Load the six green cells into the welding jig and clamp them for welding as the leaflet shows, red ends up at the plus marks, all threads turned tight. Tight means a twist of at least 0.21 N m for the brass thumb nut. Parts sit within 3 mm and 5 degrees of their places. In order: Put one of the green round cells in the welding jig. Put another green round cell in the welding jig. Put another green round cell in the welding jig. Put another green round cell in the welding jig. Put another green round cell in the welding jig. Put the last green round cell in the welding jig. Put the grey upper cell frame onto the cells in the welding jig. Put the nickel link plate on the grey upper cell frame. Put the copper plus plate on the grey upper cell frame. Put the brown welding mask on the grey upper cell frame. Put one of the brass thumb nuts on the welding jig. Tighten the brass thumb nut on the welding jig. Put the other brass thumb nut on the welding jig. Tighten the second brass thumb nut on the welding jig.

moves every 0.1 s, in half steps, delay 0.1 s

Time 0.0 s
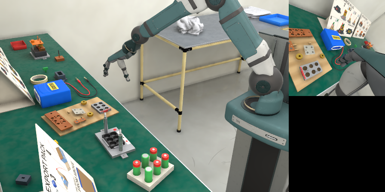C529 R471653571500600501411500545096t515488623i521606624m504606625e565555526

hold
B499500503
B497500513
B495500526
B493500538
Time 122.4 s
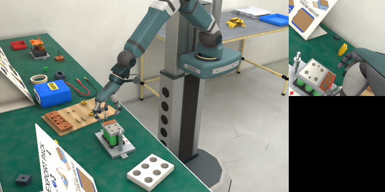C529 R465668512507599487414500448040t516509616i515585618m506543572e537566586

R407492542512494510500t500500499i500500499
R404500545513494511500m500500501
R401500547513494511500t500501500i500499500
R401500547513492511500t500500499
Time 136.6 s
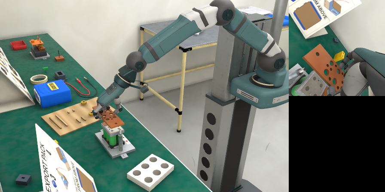C529 R468662501490598515415500448032t515515611i515579611m507545563e571570536

R507524514
hold
R500504500
R500500500500500500500
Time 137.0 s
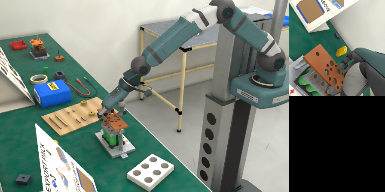C529 R471667505490598515414499449032t515515611i515579611m507545563e571569537

hold
R502500499
R503508501
R503516501
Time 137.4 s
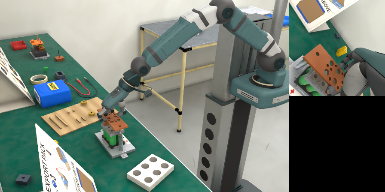C529 R471668505490598515414499449032t515515611i515579611m507545563e571569537

R500522500
R499524498
R500526500
R500528500
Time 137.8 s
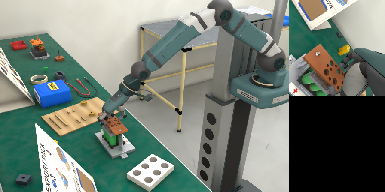C529 R471673505490598515414499449032t515515611i515579611m507545563e570571536

R500518500
hold
hold
Rt500504499i501496499
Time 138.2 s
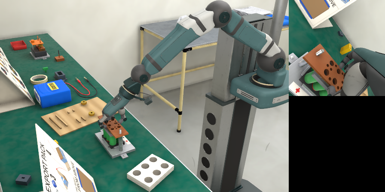C529 R471675505490598515414499449032t515515610i515579611m507545563e568573536

Rt500499500i500499500
Rt500498504i500502504
R500498500
R500498500t499500503
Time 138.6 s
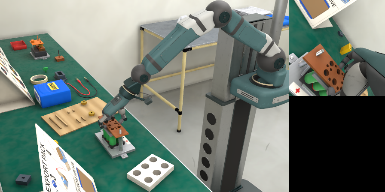C529 R471675505490598515414499449035t515512612i515579613m507545563e568573536

R500494500t500500501
R505476493500498500500
R512448480501494502500
R524436460504488503500m500499503
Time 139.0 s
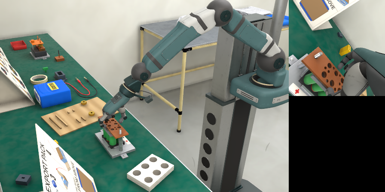C529 R472672503490598515415499448035t515513614i515581615m507545563e569572536

R538442439505480502500t500499500i500501500m500500506
R542458433505480502500t500498500i500502500m500499507
R534470444504484503500m500500506
R522482464503490501500m500500505
